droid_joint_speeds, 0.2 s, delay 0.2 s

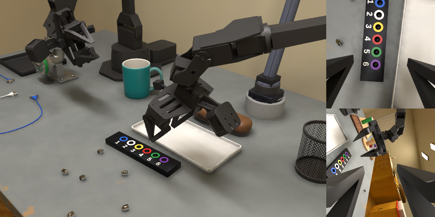R joints -4 1 141 90 86 -36, 332 -285 182, 10 99 -5, 27 2 96, 40. L joints 56 33 72 14 56 145, 348 -26 80, 2 -39 -92, -100 -9 1, 66. Camera 780 395 460, -62 -62 -48, -70 71 0

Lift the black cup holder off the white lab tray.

[0.53, 0.48, -0.10, 0.27, -0.02, -0.89, 0.39, 0.03, 0.25, -0.25, -0.03, 0.03, 0.02, 0.00]
